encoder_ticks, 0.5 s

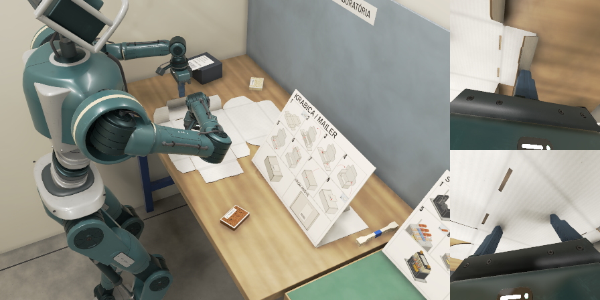R joints 60 3 -90 76 51 -67 35, 455 97 17, 22 20 -95, -68 73 0, 100. L joints 39 48 -42 88 60 -93 19, 477 325 66, 0 -4 -100, 13 99 -4, 0. Torso joints 429. Base. Camera -173 -1137 1136, 38 66 -65, 87 -50 1
2733,2083,1020,2915,2632,1286,2446,100,2491,2589,1569,3054,2733,993,2260,0,429,0,0,2048

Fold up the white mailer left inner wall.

2725,2077,1014,2898,2628,1296,2443,100,2456,2540,1548,3017,2704,1051,2265,0,428,0,0,2048
